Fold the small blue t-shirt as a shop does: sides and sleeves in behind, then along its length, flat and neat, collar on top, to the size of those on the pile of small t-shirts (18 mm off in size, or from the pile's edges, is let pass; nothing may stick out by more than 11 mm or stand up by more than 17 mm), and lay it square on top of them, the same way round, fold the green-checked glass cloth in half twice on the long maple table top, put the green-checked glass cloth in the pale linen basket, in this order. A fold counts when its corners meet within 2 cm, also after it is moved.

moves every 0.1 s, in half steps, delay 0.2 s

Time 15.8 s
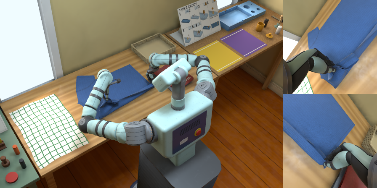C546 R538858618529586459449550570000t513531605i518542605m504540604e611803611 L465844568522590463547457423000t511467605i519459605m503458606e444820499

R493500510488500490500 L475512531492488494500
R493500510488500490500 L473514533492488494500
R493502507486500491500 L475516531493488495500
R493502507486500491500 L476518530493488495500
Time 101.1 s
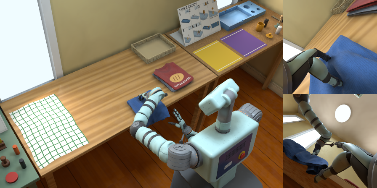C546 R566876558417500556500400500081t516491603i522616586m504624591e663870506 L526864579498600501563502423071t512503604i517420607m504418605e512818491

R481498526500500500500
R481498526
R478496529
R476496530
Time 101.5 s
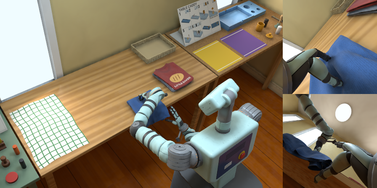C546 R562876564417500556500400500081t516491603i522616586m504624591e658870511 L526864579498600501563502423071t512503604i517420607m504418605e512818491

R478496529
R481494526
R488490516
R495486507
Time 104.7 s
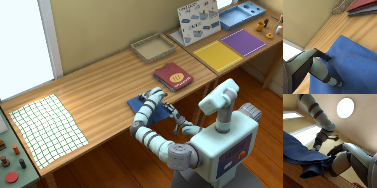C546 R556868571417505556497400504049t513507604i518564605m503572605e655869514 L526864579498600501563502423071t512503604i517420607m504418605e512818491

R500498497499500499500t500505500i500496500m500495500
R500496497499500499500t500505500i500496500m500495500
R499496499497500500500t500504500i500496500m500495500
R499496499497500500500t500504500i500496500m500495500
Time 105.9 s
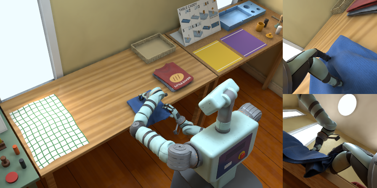C546 R556868570417509556494400508018t513521604i518550605m503554605e656870512 L526864579498600501563502423071t512503604i517420607m504418605e512818491

Rt500505500i500494500m500495500
Rt500505500i500494499m500495500
Rt500505500i500493498m500495500
Rt500506500m500495500
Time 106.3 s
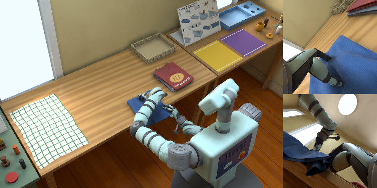C546 R556867570417510555494401509009t513526605i518545606m503549605e656870512 L526864579498600501563502423071t512503604i517420607m504418605e512818491

Ri499496499m500494500
Rt500502499i499499499m500494499
Rm500493499
Rt500513496i499493497m500496497
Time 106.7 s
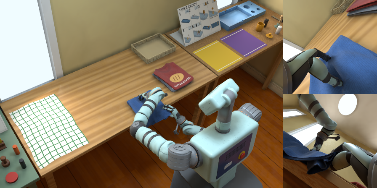C546 R556867570417510556494401509005t513527606i519544606m503544607e656870512 L526864579498600501563502423071t512503604i517420607m504418605e512818491

Rt501521494i499490496m501494496
Rt502527491i498487494m501493495
hold
hold
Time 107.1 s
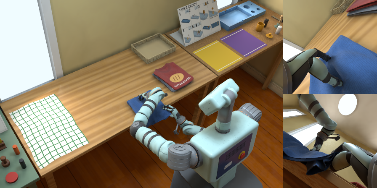C546 R556867570417510556494401509003t513527605i519542605m503543606e656870512 L526864579498600501563502423071t512503604i517420607m504418605e512818491

Rm501492496
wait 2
L500490497i500495498m500499500
L500478497t500503500i500494498m500497500
L502466496501500501500t500506499i500492497m500494500
L500460494503500500500t500507499i501492498m500493500
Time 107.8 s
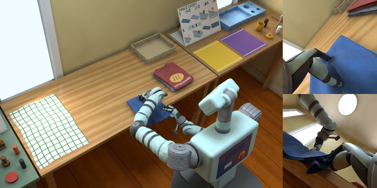C546 R556867570417510556494401509002t513527605i521541605m504543606e656870512 L526864579498600501563502423071t512503604i517420607m504418605e511818491

L500458492503502500500
L500460489506502503500
L499464479515502505500i500497499
L500468467522504507500
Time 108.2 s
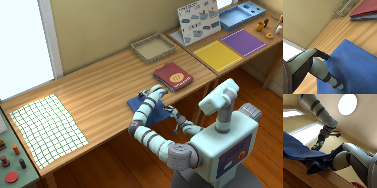C546 R556867570417510556494401509002t513527605i521541605m504543606e656870512 L526856578498600503563503422081t512510603i518414605m503411605e509816490

L502472452525506510500
L504478439526506511500
L504482434528506510500e460518436
L506486432528506510500e465518435
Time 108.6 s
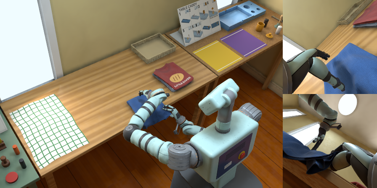C546 R556867570417510555494401509002t513527605i521541605m504543606e657870512 L526849571493598518560519422081t512511603i518411604m503410605e502817482

L508494435528506510500e473522438
L510500440528506512500e481526441
L514504441528504512500e488528443
L517510441526504514500e492530444
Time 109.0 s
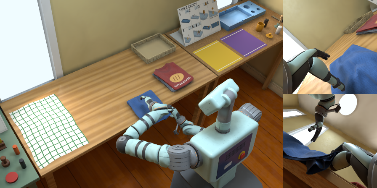C546 R556867570417510555494401509002t513527605i521541605m504543606e656870512 L527847558487591540554540426081t512511603i518411604m503410605e494822468

L518516440526504514500e495532445
L518520440526504514500e498530445
L518522443526506514500e502528449
L519524447528506512500e503526453
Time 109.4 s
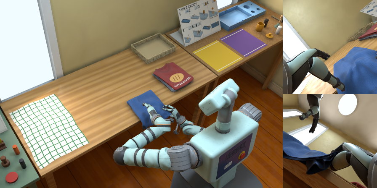C546 R556867570417510555494401509002t513527605i521541605m504543606e656870512 L530848545481579558546560435081t512511603i518411604m503410605e492828455

L518526454528504512500e507526461
L514526462528504515500e510522469
L512526472528504515500
L512526481526504514500
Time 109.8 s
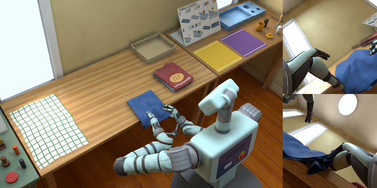C546 R556867570417510556494401509002t513527605i521541605m504543606e656870512 L533853534476563574538576448081t512511603i518411604m503410605e493834445

L510526488526504517500
L507526490525504518500
L507530490525504518500
L506532492525504518500e520522506
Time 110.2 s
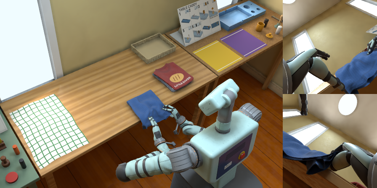C546 R556867570417510556493401509002t513527605i521541605m504543606e656870512 L535859530473543586526589464081t512511603i518411604m503410605e496840441

L506532492523504517500e522522509
L506530495522504515500e524524508
L504528496521504514500
L504526496516502512500
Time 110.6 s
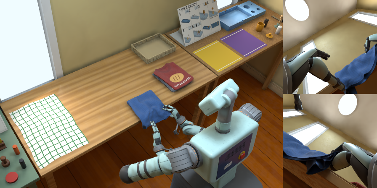C546 R556867570417510556493401509002t513527605i521541605m504543606e656870512 L536866528471522593513597481081t512511603i518411604m503410605e501845441

L503520497514502512500
L500516500511502509500
L500512500508500506500
L501508499506500503500
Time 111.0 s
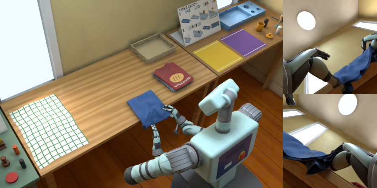C546 R556867570417510556494401509002t513527605i521541605m504543606e656870512 L537871527472505596503600495081t512511603i518411604m503410605e506850443

hold
L501498499501500501500
hold
hold
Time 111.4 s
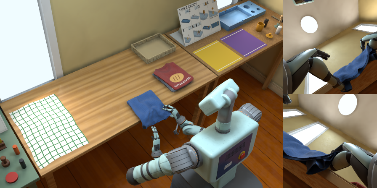C546 R556867570417510556494401509002t513527605i521541605m504543606e656870512 L537874528473500596500600500081t512511603i518411604m503410605e508852443

hold
hold
L501498501
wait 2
L501496499
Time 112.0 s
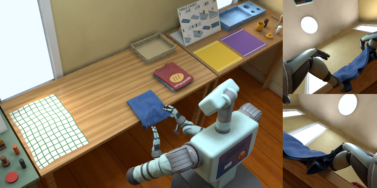C546 R556867570417510556494401509002t513527605i521541605m504543606e656870512 L537874528473500596500600500081t512511603i518411604m503410605e509852443

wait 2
Lt500503499i500497498m500498499
Lt501509495i500489494m500493496
Lt499515492i500484491m500486492
Lt500517488i500480486m500486491
Lt499512490i500487490m500486490
Lt500507493i500491492m500491493
